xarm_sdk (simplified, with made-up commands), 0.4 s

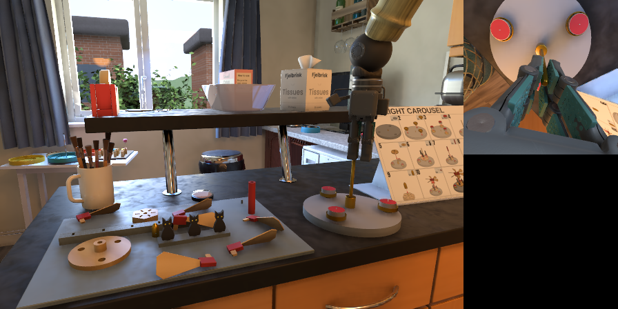R 451 -654 168, 1 -2 -100, -6 -100 2, 7. Base. Camera 390 101 311, 47 -86 -21, -88 -48 0
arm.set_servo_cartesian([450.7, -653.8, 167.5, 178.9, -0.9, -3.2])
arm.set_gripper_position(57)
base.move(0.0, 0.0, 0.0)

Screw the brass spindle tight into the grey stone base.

arm.set_servo_cartesian([451.7, -641.4, 166.7, 180.2, -0.4, -48.9])
arm.set_gripper_position(0)
